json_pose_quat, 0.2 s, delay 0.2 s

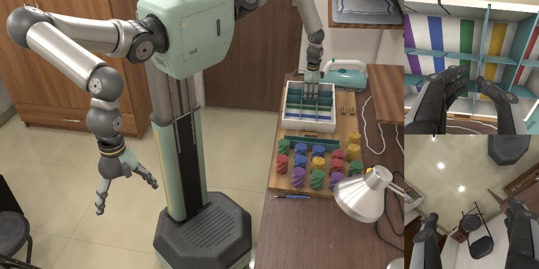R 420 -523 1188, 0 0 -100, 0 100 0, 126, tips 0 -75 145, 23 74 147, 0 74 147, -23 74 147. L 163 627 847, 4 -3 -100, -59 81 -5, 14, tips 0 17 145, 23 -15 146, 0 -15 147, -23 -15 146. Base. Camera 1081 -758 1880, -63 47 -61, 64 76 -7
{"right": {"position": [0.420, -0.523, 1.188], "rotation": [0.001, 0.000, -1.000, 0.000], "gripper": 0.126, "thumb": [0.000, -0.075, 0.145], "index": [0.023, 0.074, 0.147], "middle": [0.000, 0.074, 0.147], "ring": [-0.023, 0.074, 0.147]}, "left": {"position": [0.163, 0.627, 0.847], "rotation": [0.012, -0.311, 0.950, -0.021], "gripper": 0.014, "thumb": [0.000, 0.017, 0.145], "index": [0.023, -0.015, 0.146], "middle": [0.000, -0.015, 0.147], "ring": [-0.023, -0.015, 0.146]}, "base": [0.000, 0.000, 0.000]}

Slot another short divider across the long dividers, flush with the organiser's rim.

{"right": {"position": [0.420, -0.523, 1.187]}, "left": {"position": [0.213, 0.551, 0.860], "rotation": [0.013, -0.311, 0.950, -0.034], "middle": [0.000, -0.014, 0.147], "ring": [-0.023, -0.014, 0.146]}}
